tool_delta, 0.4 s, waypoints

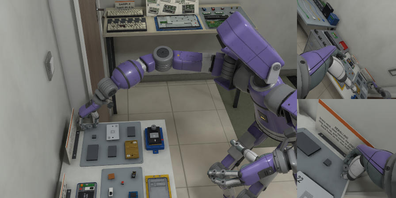R -283 1011 1055, 0 100 0, -97 0 -23, 35, tips 15 22 124, 24 72 125, 6 72 125, -10 40 66. L 207 687 581, -65 31 69, 62 -31 72, 96, tips 15 12 123, 21 -106 124, 4 -106 125, -13 -107 122. Base. Camera 1029, 0 63 78, 100 1 0

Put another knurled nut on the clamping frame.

R499500501500500500493t500505500i500495500m500495500r500500500 L500500500 B500500500
